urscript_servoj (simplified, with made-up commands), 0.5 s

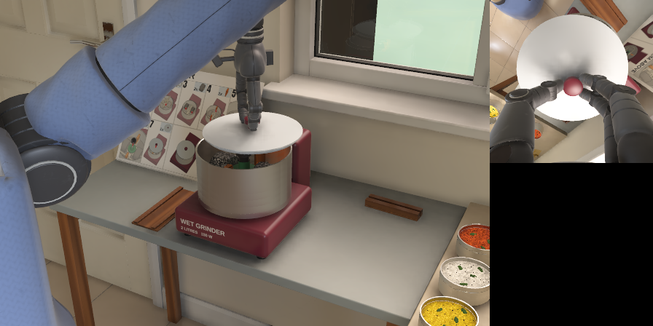R joints 21 129 -34 118 -66 27 124, 391 -740 292, -2 0 -100, 95 -31 -1, 25, tips 0 -24 176, 15 23 177, -15 24 178. Torso joints 599. Base. Camera -814 -158 867, 81 -38 -46, -43 -90 -2
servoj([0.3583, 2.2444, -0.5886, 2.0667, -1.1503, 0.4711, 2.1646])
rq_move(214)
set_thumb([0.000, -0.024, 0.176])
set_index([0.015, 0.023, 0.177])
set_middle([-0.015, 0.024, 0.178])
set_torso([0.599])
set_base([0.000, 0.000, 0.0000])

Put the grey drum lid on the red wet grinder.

servoj([0.3262, 2.1964, -0.5617, 2.0806, -1.1379, 0.4268, 2.1937])
rq_move(239)
set_thumb([0.000, -0.001, 0.166])
set_index([0.015, 0.007, 0.171])
set_middle([-0.015, 0.004, 0.171])
set_base([0.000, 0.000, 0.0001])
